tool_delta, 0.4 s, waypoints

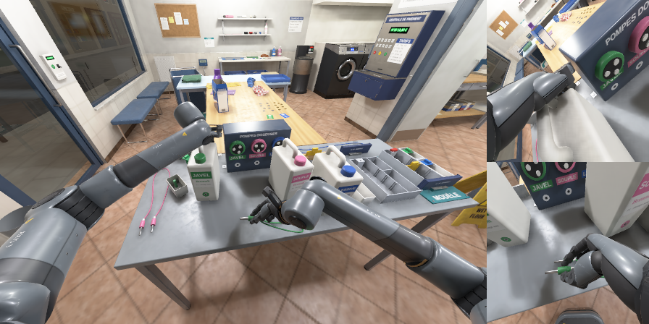R 38 508 314, -67 74 -6, 33 37 87, 2, tips 15 33 124, 24 58 125, 6 44 64, -13 42 58. L -150 401 574, 0 100 0, 2 0 -100, 0, tips 59 -90 67, 27 -87 125, 6 -88 124, -16 -89 121. Base. Camera 1460, 0 63 77, 100 0 0

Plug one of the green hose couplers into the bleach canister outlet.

R524503511502511545499t504519493i498481491m500500500r500500500 L500500500500500501500t500500501i500500500m500500500r500501500 B500500500
